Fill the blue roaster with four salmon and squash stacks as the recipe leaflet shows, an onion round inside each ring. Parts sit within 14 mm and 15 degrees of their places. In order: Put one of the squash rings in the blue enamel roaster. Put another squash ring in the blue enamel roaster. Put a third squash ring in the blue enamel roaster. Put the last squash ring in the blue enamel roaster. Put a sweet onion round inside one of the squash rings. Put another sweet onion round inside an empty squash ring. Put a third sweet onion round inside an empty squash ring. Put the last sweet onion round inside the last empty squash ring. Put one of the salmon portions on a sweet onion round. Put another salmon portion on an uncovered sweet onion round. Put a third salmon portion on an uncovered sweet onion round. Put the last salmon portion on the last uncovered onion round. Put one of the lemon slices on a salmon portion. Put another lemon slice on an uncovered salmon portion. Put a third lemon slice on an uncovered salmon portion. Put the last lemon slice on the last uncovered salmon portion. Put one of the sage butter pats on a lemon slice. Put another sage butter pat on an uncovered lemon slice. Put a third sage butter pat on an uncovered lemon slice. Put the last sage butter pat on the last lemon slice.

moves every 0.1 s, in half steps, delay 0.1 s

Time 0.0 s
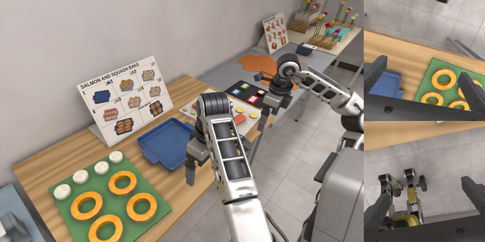C541 R583628399500600500565500576110e644605378 L520625343500600500435500424110e535599279

hold
R500496500 L500496500
R500488500e500488500 L500488500e500488500
R500476500e500474500 L500476500e500472498
R500464500e500462500 L500464500e500462498
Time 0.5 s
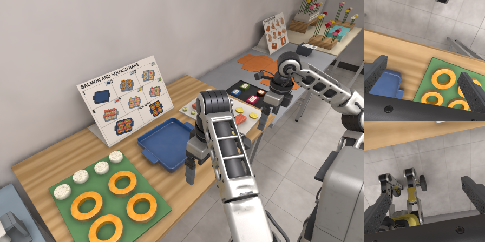C541 R583626399500600500565500576110e644604378 L520623343500600500435500424110e535598279

R500456500e498458500 L500456500e500460502
R500448500e493456497 L500446500e501462508
R500452500e496458499 L500450500e501462506
R500458500e500460500 L500460500e500460502
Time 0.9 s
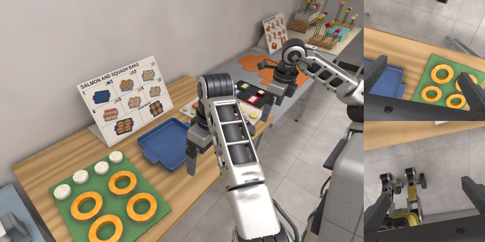C541 R583616399500600500565500576110e643595378 L520612343500600500435500424110e535590280

R500460500e500460500 L500462500e500460500
R500462500e502460500 L500462500e500460498
R500462500e502460500 L500462500e500460498
R500460500e500460500 L500460500e500460500
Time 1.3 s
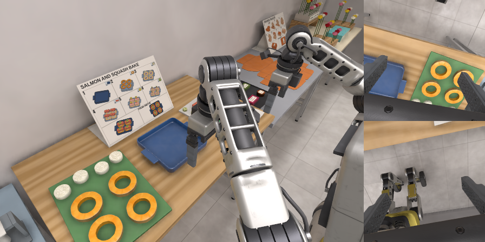C541 R583607399500600500565500576110e643586378 L520604343500600500435500424110e535581280

R500462500e500460502 L500462500e500460500
R500462500e502460502 L500462500e500460498
R500460500e500460500 L500458500e500460500
R500460500e500460500 L500460500e500460500
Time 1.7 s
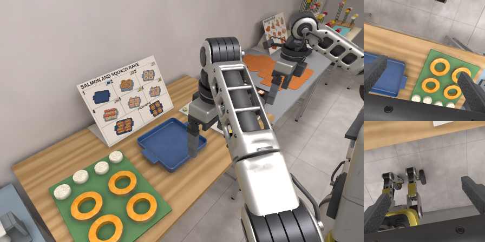C541 R583598399500600500565500576110e643578378 L520595343500600500435500424110e535572280

R500460500e500460500 L500462500e500460500
R500460500e500460500 L500460500e500460500
R500462500e500460500 L500460500e500460500
R500468500e504462501 L500468500e499458496
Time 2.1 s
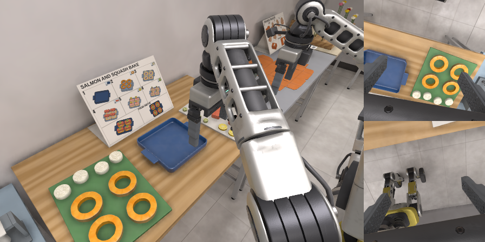C541 R583589399500600500565500576110e643569378 L520586343500600500435500424110e535563280

R500478500e507468503 L500478500e499460492
R500490500 L500488500e499478494
hold
hold
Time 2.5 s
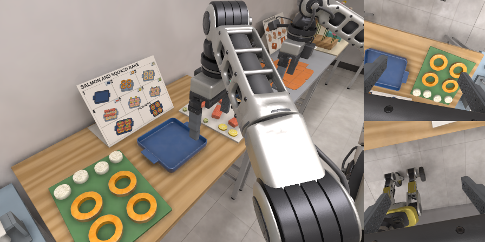C541 R583585399500600500565500576110e644562378 L521582343500600500435500424110e535555279

R500498500
hold
L500500500
B502500493
B505500478
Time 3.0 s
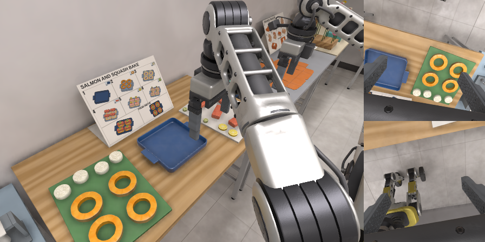C541 R583585399500600500565500576110e644562378 L521582344500600500435500424110e535556279

L500500502 B509500460
R502500502 L503500504 B512499446
R502500502 B513499439
R502500502 B514499437
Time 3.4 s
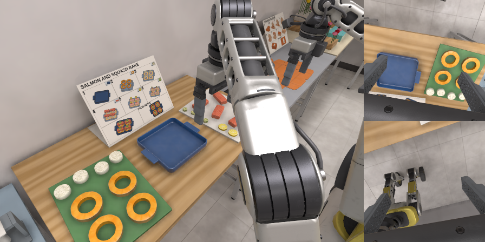C541 R593585403500600500573500569110e652562375 L525582354500600500427500431110e532556289

B513500441
B511500452
B507500467
B503499484
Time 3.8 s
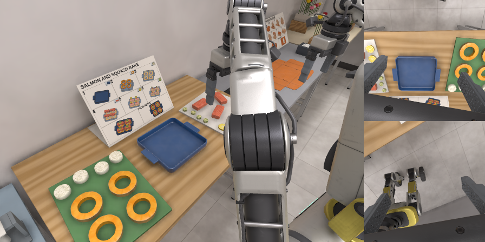C541 R611585407500600500584500554110e663562369 L535582372500600500416500446110e530556305

R498498498 L497500496 B506499499
B517500509
B532501514
B545501517
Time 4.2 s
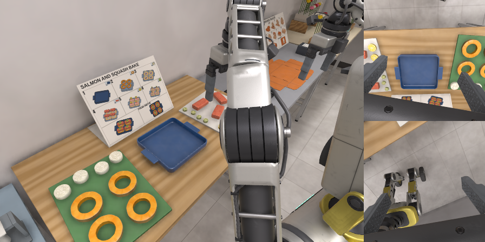C541 R609585411499600500584500554110e662562372 L533582376500600501416500446110e528556309

L497502507 B553501521
R498502502 B558501523
B559501523
R498500500 B556501522
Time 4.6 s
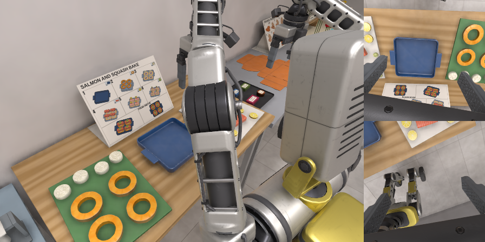C541 R588585432500600500581500559110e645562394 L514582392500600500419500441110e515556324

B549501520
B538501515
B525501510
B511500505
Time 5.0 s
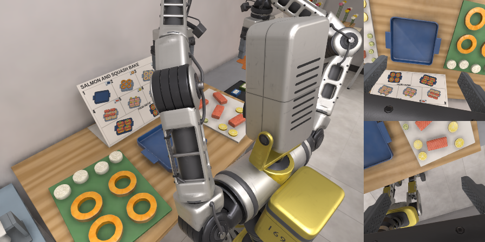C541 R568585448500600500577500563110e626562415 L497582405500600500423500437110e501556337

hold
hold
hold
hold
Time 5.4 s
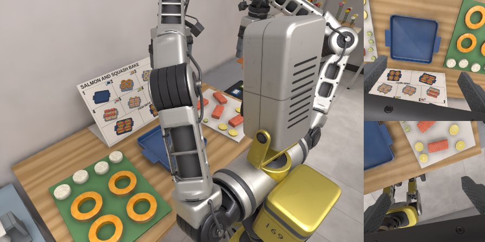C541 R568585449500600500577500564110e624562418 L497582405500600500423500436110e500556339

hold
R502500500
hold
hold
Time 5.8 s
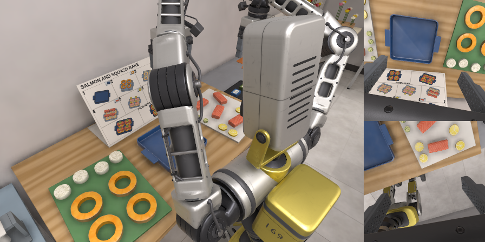C541 R568585449500600500577500564110e624562418 L497582405500600500423500436110e500556339

R520500497 L491516491500498500460
R539500492 L479536481500494500460e461496465
R549500489 L469556470500490500460e432502451
R545500491e536506483 L460574461500488500479e417512446
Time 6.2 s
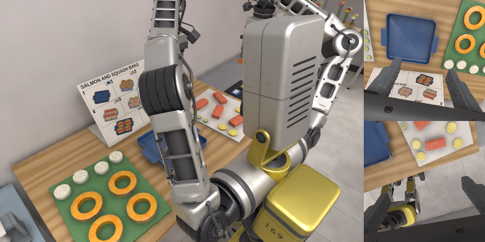C541 R573585448500600500577500564110e628563417 L494587402500600500425500434070e496555335

R526500496e520500483 L453584458500486500500e411524444
R508498497 L451586457500486500500e411534448
R500500500 L451586457500486500500e424534451
L453586456500486500500e432540451
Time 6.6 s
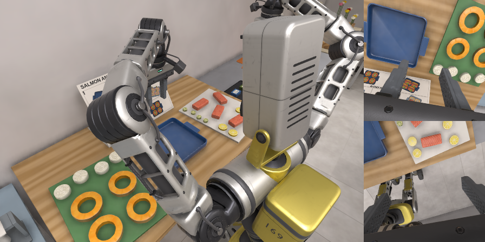C541 R578585447500600500577500564110e633564415 L483606393500600500432500426049e477560323

L453586454500486500500e439544454
L451586455500486498500e439552456
L451586455500484498500e447550457
L453586456500484500500e457546458
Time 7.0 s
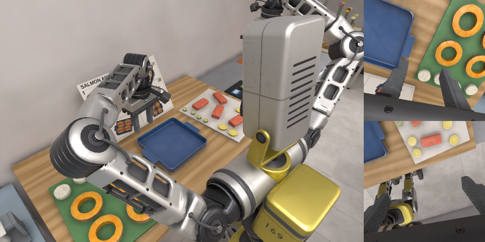C541 R578585447500600500577500564110e633564415 L473625383501600500441501419049e463570313

L455586456498486500500e457556458
L453586454498486500500e459562457
L451586455500486500500e461570455
L451586457500486500500e463578455
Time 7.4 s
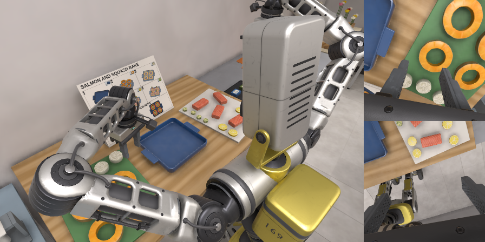C541 R578585447500600500577500564110e633564415 L462644373500600500450500413049e453582303

L453586456500486500500e473572453
L453586458500486502500e481568456
L460580461500486502500e487564466
L465572467500488500500
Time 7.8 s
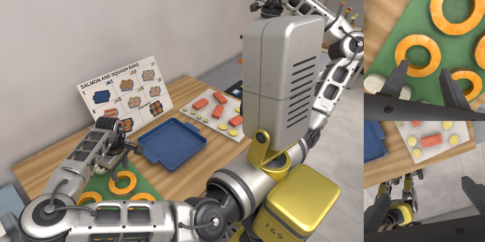C541 R578585447500600500577500564110e633564415 L452663364500600500460500408049e447598293

L477556479500492500500
L486538488e497526492
L495518495e497520496
hold
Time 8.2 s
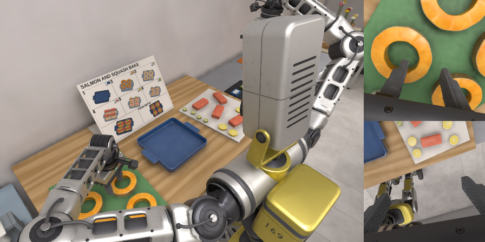C541 R578585447500600500577500564110e633564415 L448674360500600500465500406049e446607288

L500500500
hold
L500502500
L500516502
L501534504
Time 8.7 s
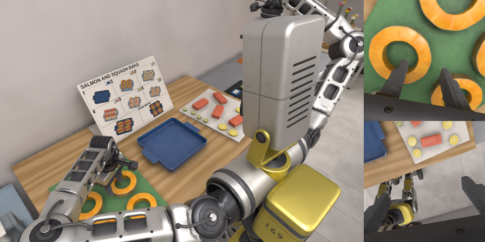C541 R578585447500600500577500564110e633564415 L447675359500600500465500406049e445608288

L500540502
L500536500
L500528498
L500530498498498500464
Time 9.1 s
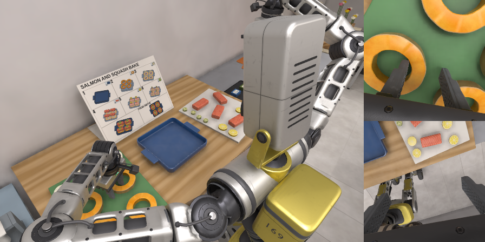C541 R578585447500600500577500564110e633564415 L448680360500600502465502407048e445609289

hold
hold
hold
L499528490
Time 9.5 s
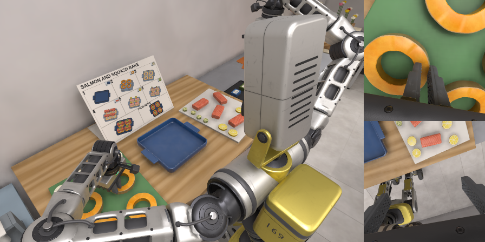C541 R579585447500600500577500564110e633564415 L448680361500600502465502406011e445610289

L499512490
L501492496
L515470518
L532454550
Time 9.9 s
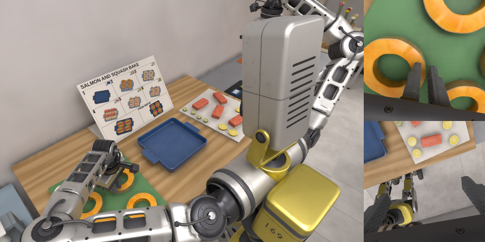C541 R578585447500600500577500564110e633564415 L448679361500600500466500406012e445610289

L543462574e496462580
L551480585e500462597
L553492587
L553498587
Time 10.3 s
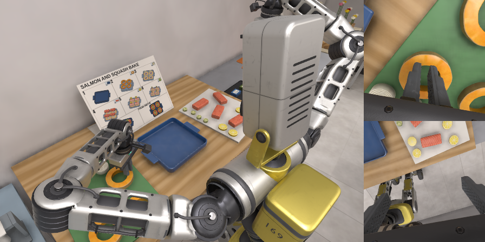C541 R578585447500600500577500564110e633564415 L456672375500600500465500406012e444602305

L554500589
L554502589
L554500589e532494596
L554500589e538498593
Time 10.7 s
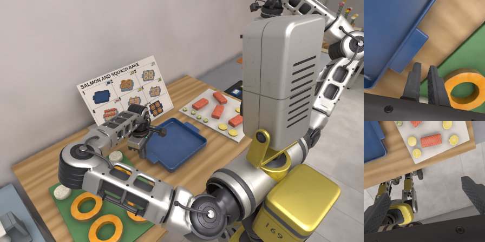C541 R578585447500600500577500564110e633564415 L468672394500600500465500406012e448601327

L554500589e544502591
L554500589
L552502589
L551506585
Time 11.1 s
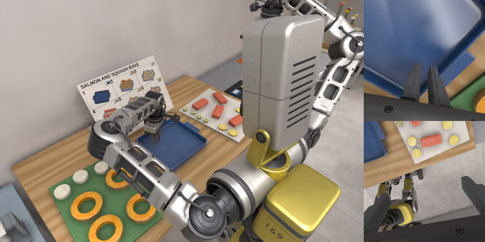C541 R578585447500600500577500564110e633564415 L480672414500600500465500406012e457601348

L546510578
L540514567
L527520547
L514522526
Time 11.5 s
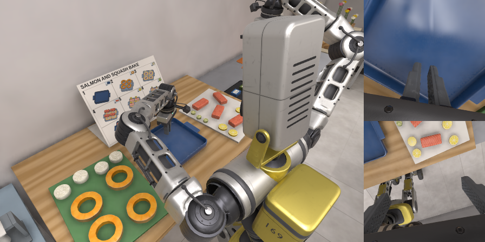C541 R578585447500600500577500564110e633564415 L492675433500600500465500406012e470606364

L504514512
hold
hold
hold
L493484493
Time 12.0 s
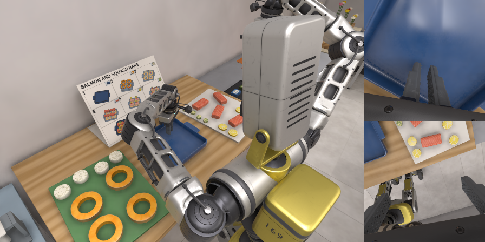C541 R578585447500600500577500564110e633564415 L493677435500600500465500406012e473609367

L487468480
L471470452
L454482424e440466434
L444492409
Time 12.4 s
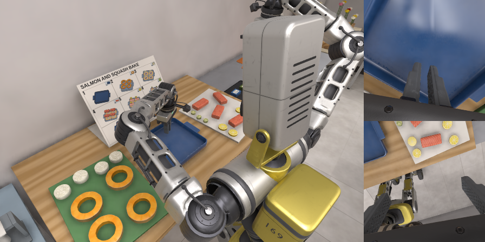C541 R578585447500600500577500564110e633564415 L489672430500600500465500406012e468605362

L444496405498500500537
L444498405
L443500403
L441500404
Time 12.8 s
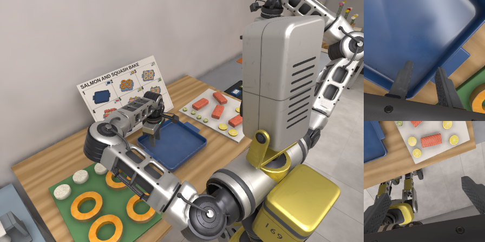C541 R578585447500600500577500564110e633564415 L477671410500600501465500406049e454600343

L441500404e465496402
L441502404
L444500405
L444502405
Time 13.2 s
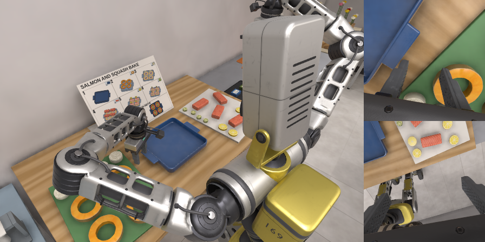C541 R578585447500600500577500564110e633564415 L464671388500600501465500406049e446600320

L444504407
L447506413
L454508424e506520420
L468514446e508512442
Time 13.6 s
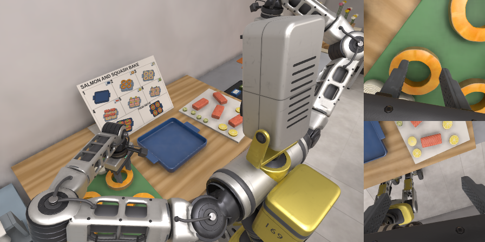C541 R578585447500600500577500564110e633564415 L454671370500600501465500406049e444605297

L481516468
L490510485
hold
hold
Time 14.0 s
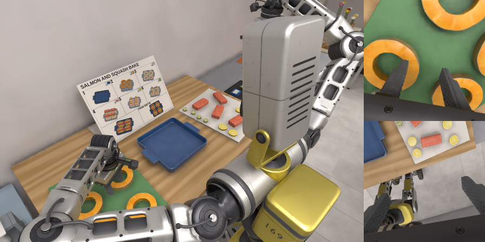C541 R578585447500600500577500564110e633564415 L447674360500600500465500406049e445607288

hold
L492504513
L483508525
L480512529
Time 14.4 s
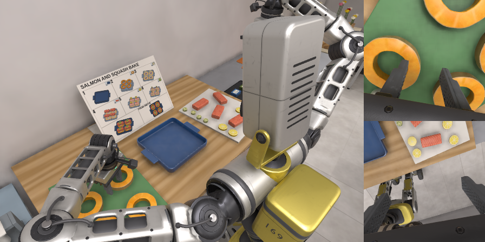C541 R578585447500600500577500564110e633564415 L446675361500600500465500406049e445607290

L482516527
L488522518
L497528505
L500526500
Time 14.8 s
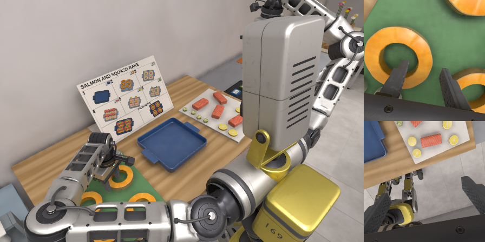C541 R578585447500600500577500564110e633564415 L443679366500600500465500406049e444607296

L500522500
L498516500
L500512500
hold
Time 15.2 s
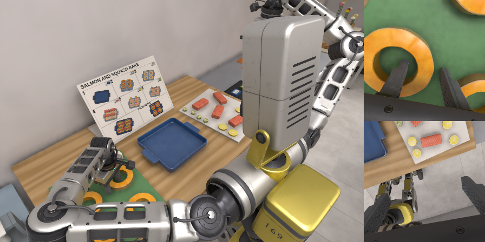C541 R578585447500600500577500564110e633564415 L443684366500600500465500406049e444609297

hold
L500500500500500500463
hold
hold
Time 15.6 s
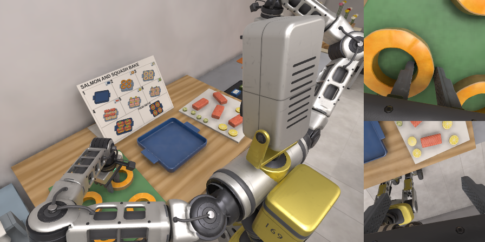C541 R578585447500600500577500564110e633564415 L443684366500600500465500406022e443609297

hold
L500496500
L500482500
L503464504
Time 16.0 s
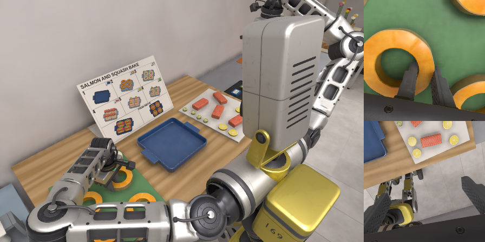C541 R578585447500600500577500564110e633564415 L443684366500600500465500406021e444609297

L517452522
L533450546
L546464566e502468566
L556480579e506468584
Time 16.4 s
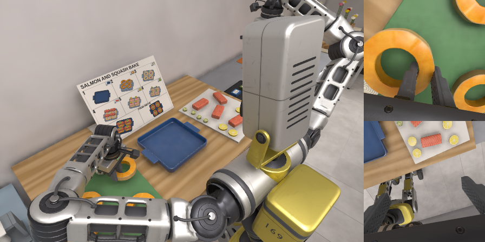C541 R578585447500600500577500564110e633564415 L448674373500600500465500406021e444606300

L559492582
L559496582
L561498582
L561500582
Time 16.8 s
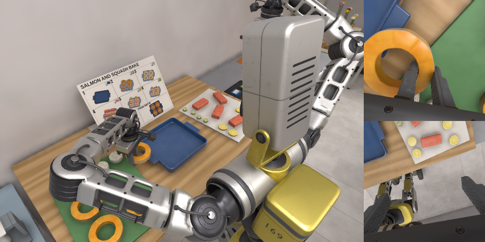C541 R578585447500600500577500564110e633564415 L461672391500600499465499406021e446601320

L559500582
L559500582e537498586
L561500582e545498584
L559500582
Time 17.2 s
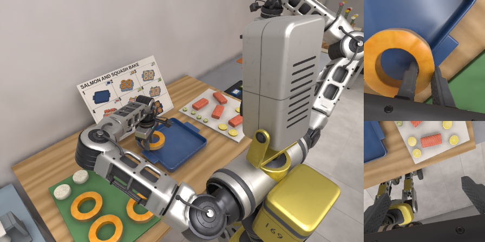C541 R578585447500600500577500564110e633564415 L474672409500600499465499406021e453601340

L559502582
L558504580
L553510571
L543514560
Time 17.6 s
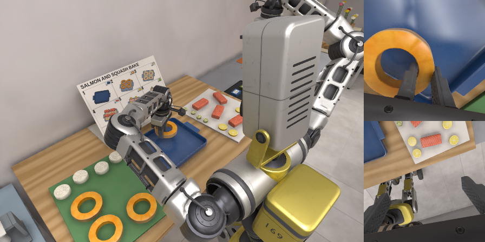C541 R578585447500600500577500564110e633564415 L485673425500600499465499406021e465603358

L528518540
L513520522
L503512510
hold
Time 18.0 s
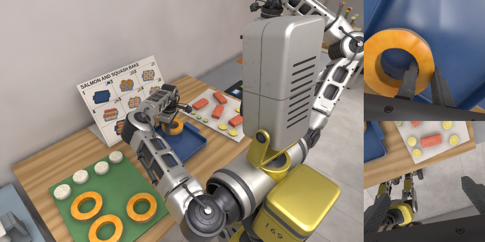C541 R578585447500600500577500564110e633564415 L492677435500600499465499406021e473608366

L500500500
hold
L500502500
L500516500
L500530502
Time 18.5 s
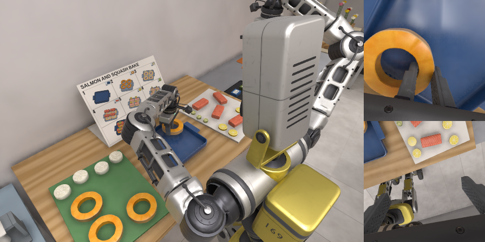C541 R578585447500600500577500564110e633564415 L493678435500600500465500406021e474609367

L500534502
L500532500
L500522500
L500510500500500500515
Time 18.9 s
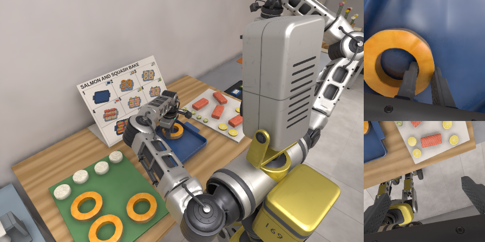C541 R578585447500600500577500564110e633564415 L493685435500600500465500406021e474613368

hold
hold
hold
L498496500
L500480500
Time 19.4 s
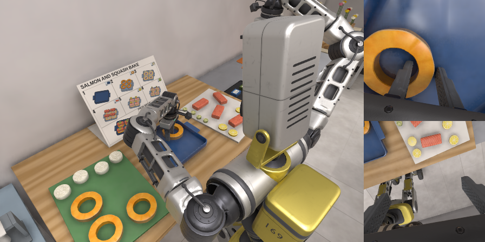C541 R578585447500600500577500564110e633564415 L493686435500600500465500406036e474613368

L499460496
L494444473500500498500e476458473
L486438447499500496500e456446452
L480454422499500496500
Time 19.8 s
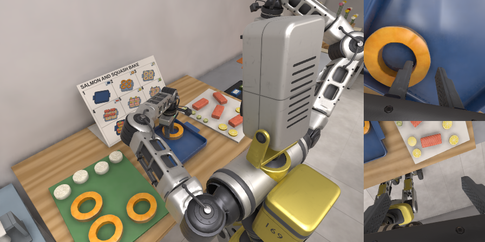C541 R578585447500600500577500564110e633564415 L492680434500600500465500406036e472608365

L478474404497500496513
L477490396497500496500
L474496395497500494500
L474500393
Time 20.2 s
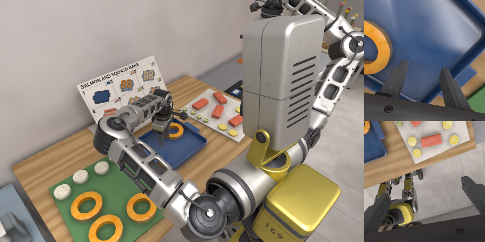C541 R578585447500600500577500564110e633564415 L487671413503600499465500406049e458600349

L474500393497500496500
L476502394497500494500e463496400
L476502394497500494500e471498397
L474500395495500497500
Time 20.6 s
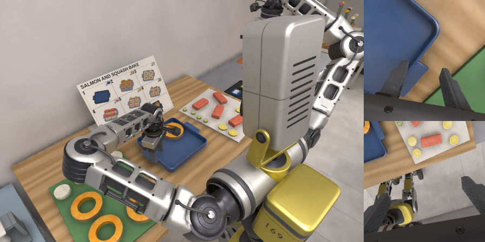C541 R578585447500600500577500564110e633564415 L482671390506600499465501406049e448599327

L474500393495500497500
L474502393497500496500
L474502393497500496500
L474502395497500496500
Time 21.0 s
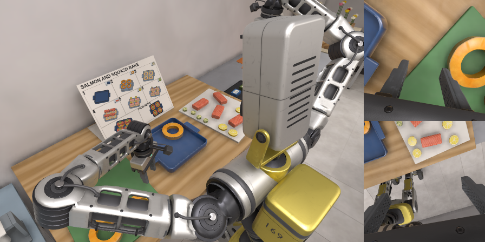C541 R578585447500600500577500564110e633564415 L476671367509600498465501406049e444602303

L474504395495502495500
L475508403
L480512418497500496500
L487514441
